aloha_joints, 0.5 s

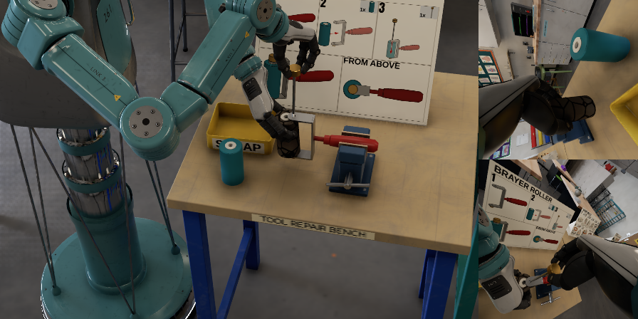R joints 63 41 -47 108 62 -81 16, 511 -159 276, 1 0 -100, 81 59 1, 18, tips 14 30 124, 24 64 125, 6 63 125. L joints 63 0 -87 80 22 -47 -5, 495 -154 118, 64 4 -76, -6 100 0, 42, tips 15 -17 124, 21 -75 126, 4 -73 126. Torso joints 398. Base. Camera 494 -1429 1245, -6 72 -69, 100 4 -5
[1.092, 0.003, -1.517, 1.404, 0.376, -0.823, -0.086, 0.44, 0.015, -0.017, 0.124, 0.021, -0.075, 0.126, 0.004, -0.073, 0.126, 1.103, 0.708, -0.812, 1.879, 1.077, -1.415, 0.285, 0.19, 0.014, 0.030, 0.124, 0.024, 0.064, 0.125, 0.006, 0.063, 0.125, 0.398, 0.000, 0.000, 0.000]

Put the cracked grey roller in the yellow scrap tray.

[1.111, 0.308, -1.560, 1.904, 0.415, -0.887, -0.109, 0.28, 0.016, -0.033, 0.121, 0.020, -0.063, 0.123, 0.004, -0.067, 0.124, 1.101, 0.712, -0.810, 1.887, 1.079, -1.417, 0.289, 0.04, 0.015, 0.045, 0.119, 0.022, 0.055, 0.122, 0.006, 0.057, 0.122, 0.399, 0.000, 0.000, 0.000]
